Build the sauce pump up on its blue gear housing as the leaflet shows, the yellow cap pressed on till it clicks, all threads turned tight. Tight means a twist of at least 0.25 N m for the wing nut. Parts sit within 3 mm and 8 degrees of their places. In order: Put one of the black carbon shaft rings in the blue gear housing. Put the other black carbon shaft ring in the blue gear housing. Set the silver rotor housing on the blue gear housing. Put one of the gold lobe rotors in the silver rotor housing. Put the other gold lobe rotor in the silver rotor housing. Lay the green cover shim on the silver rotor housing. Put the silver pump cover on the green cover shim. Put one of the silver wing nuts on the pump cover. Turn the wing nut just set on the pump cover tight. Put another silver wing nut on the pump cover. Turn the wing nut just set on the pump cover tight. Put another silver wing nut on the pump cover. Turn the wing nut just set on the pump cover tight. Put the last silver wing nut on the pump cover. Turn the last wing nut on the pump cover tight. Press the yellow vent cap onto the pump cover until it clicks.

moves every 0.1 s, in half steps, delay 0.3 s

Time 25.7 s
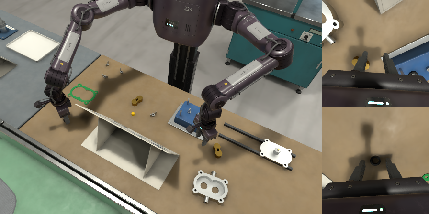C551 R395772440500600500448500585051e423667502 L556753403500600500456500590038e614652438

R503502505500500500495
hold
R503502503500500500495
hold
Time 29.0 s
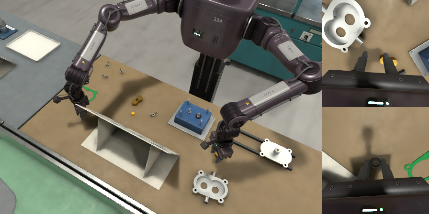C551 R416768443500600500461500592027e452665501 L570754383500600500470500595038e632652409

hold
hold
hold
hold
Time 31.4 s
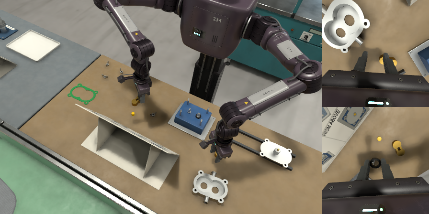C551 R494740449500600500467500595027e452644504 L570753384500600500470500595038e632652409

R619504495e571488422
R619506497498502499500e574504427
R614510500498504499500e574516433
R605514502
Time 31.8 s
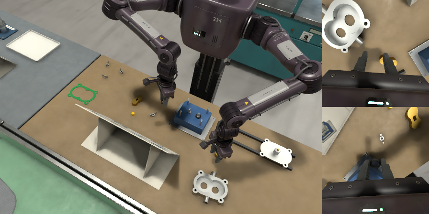C551 R521741447500600501469499595027e466642486 L570753383500600500470500595038e632652409

R580514503
R555514505501502498500
R526508505
R505502504
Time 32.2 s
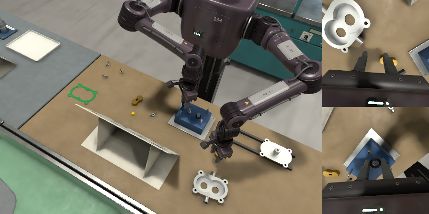C551 R543744447500600500471500596027e481646473 L570753383500600500470500595038e632652409

hold
hold
hold
hold
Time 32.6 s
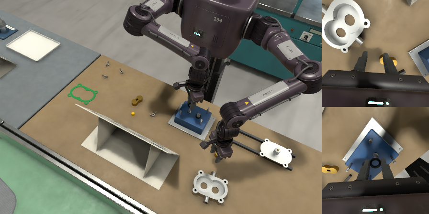C551 R547745447501600500472500596027e484647472 L570753384500600500470500595038e632652409

R497498503
R495500505
hold
hold
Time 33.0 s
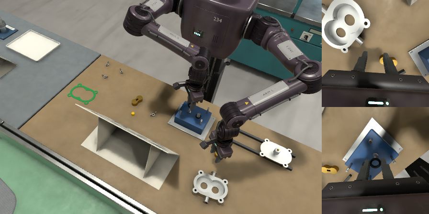C551 R547745447501600501472500596027e483647472 L570753383500600500470500595038e632652409

hold
hold
R503506503
R503514503498500501500
R501522502
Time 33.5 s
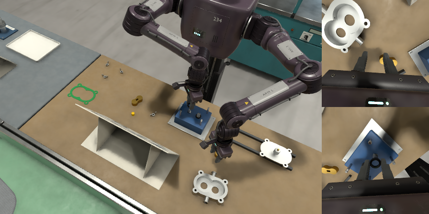C551 R546745447501600501472500596027e483647472 L570753384500600500470500595038e632652409

R499526504
R499530504
R499532502
R499530502
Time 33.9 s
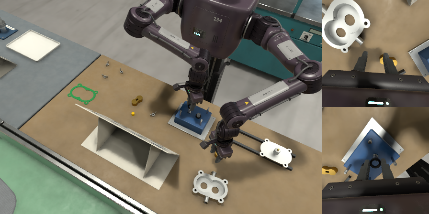C551 R547750447500600500472500596027e484650471 L570753383500600500470500595038e632652409

R501526504
R499518504
R499512502
hold
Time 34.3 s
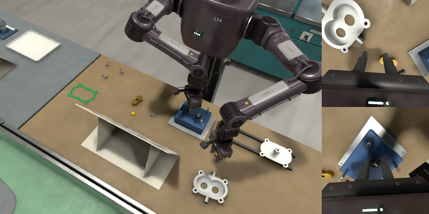C551 R547756447500600500472500596027e485654470 L570753383500600500470500595038e632652409

hold
R499500504500500500511
hold
hold
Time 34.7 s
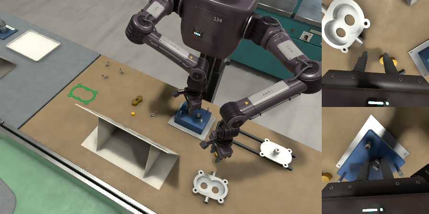C551 R547758447500600500472500596027e486655470 L570753383500600500470500595038e632652409

hold
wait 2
R499498502 L498498499500496500540
R499488502 L497500482500480500500
R499472502e497476503 L492504462500462500500
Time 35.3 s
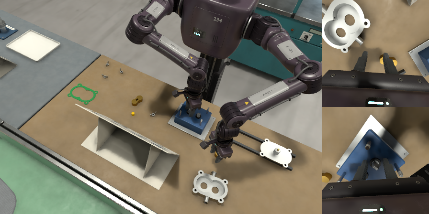C551 R547758447500600500472500596038e486655470 L570753384500600500470500595038e632652409

R499456502 L487508441500442500500
R499448504 L485512425500428500500
R494448507 L485516419498422499500
R487454509 L485520425498426499500
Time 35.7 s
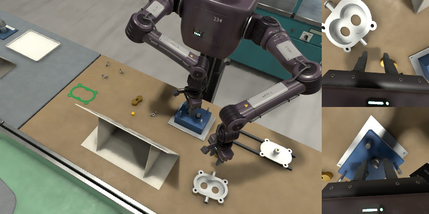C551 R547753447500600500472500596038e485651470 L568755375500600501445499584055e627655408

R473466515 L488522445498444499500
R454478525 L493522465498462499500
R437488533 L496512484498480499500
R425498540 L499502498
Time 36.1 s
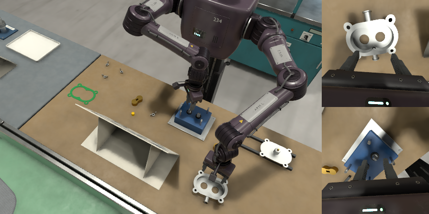C551 R545744448500600500472500596038e481646474 L565759360500600501412500548078e614662407

R411510546e427496561
R401518550e426496573
R399524549
R402526548
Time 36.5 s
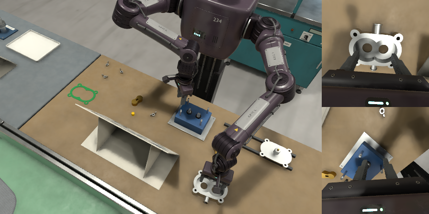C551 R530743455500600500472500596038e467644485 L565761356500600500407500536078e611663407

R411524544
R425524540
R440520531
R451516526e482504545
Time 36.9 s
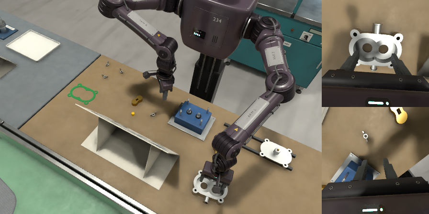C551 R509748465500600500472500596038e452646503 L565761356500600500407500537078e612664407

R464512519
R475508514
R487504509
hold
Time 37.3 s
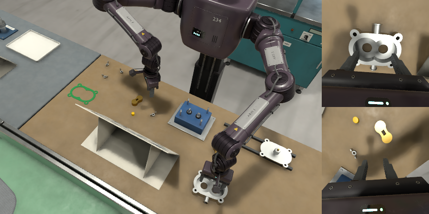C551 R495753472500600500472500596038e447648515 L564761356500600500407500537078e611663407

hold
hold
hold
hold
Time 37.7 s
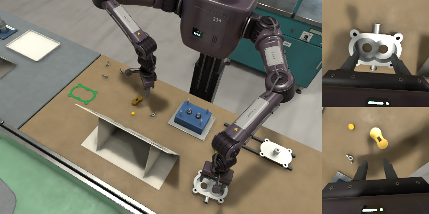C551 R493753473500600500472500596038e446648517 L564761356501600500407500537078e611663407

R500500500
hold
R502498501
hold
hold
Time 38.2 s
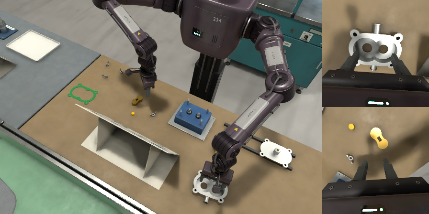C551 R493753472500600500472500596038e446648517 L565761356501600500407500537078e611663407

L502516501
L502534501
L501542502
L499536502499500502526
L501524502
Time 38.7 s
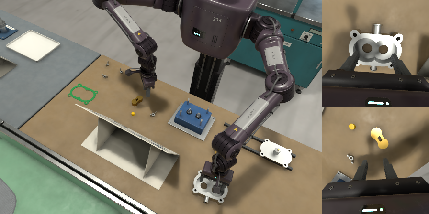C551 R494753472500600500472500596038e446648516 L565764356501600500407500537078e610666407

L503512505
hold
hold
L501498502
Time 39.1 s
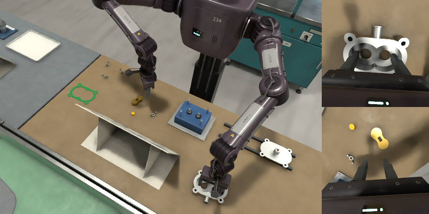C551 R493753472500600500472500596038e446648516 L565771356500600500407500537087e608669408

hold
hold
L501482502498500499510
L501464504
L499438512
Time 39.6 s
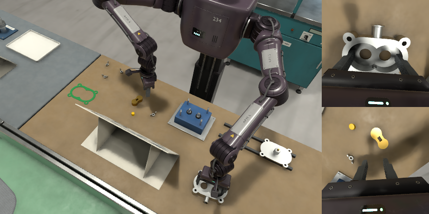C551 R493753472500600500472500596038e446648517 L565771356500600500407500537100e608669408

L496422530
L490418558500502500500
Re502502494 L489422578500504500500e539456500
L486430589500506500500e534450503
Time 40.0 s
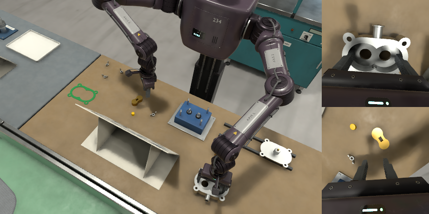C551 R494753471500600500472500596038e446648517 L564763358500600500407500537100e615664407

L486442596e526454505
L483450601502504501500e519460505
L484454603502506501500e513462506
L484458605e509468505
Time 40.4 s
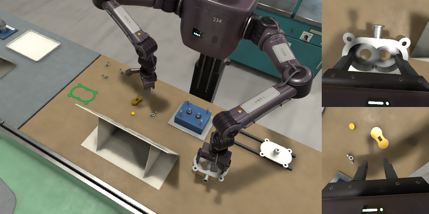C551 R494753472500600500472500596038e446648517 L561749379500600499408501540100e624654408

L485462608500504500500e496466505
L483466607500506500500e491468504
L483472609502506501500e483480502
L483476609502506501500e477484500
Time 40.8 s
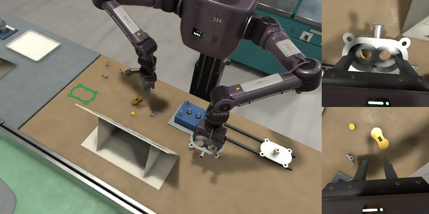C551 R494753472500600500472500596038e446648517 L559742399500600500409500542100e627647409

L483480609502506501500e464472503
L486484606500506500500e456474502
L487490602501506498500e451488499
L488498590e449502498
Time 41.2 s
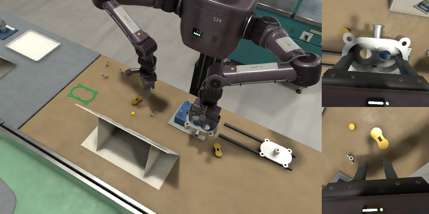C551 R494753472500600500472500596038e446648517 L555739422499600500411499546100e623642410

L491506572500504500505e452506499
L493512548e465508499
L497512526502502501500e482506499
L501504511e494504500
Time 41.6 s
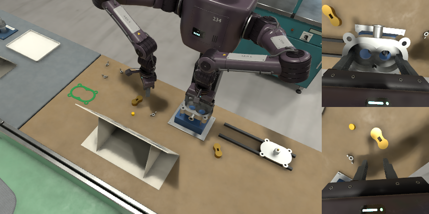C551 R493753472500600500472500596038e446648516 L552741442500600500413500549100e612642409

hold
hold
hold
hold
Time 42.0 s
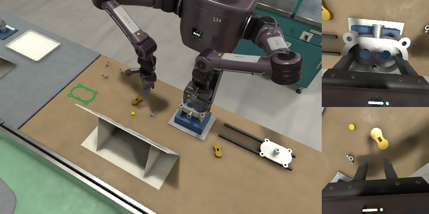C551 R493753472500600500472500596038e446648517 L552743444500600501413500549100e609643409

hold
L504498501
L506506502
L506508502498500501500
L504508501
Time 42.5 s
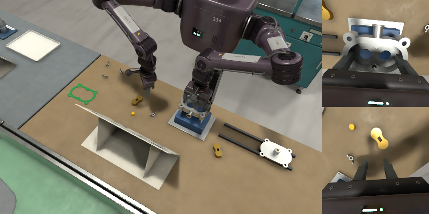C551 R493753472500600500472500596038e446648517 L552744444500600501413500550100e609644409

L503510503500500500500
L501508502
L501500502
hold
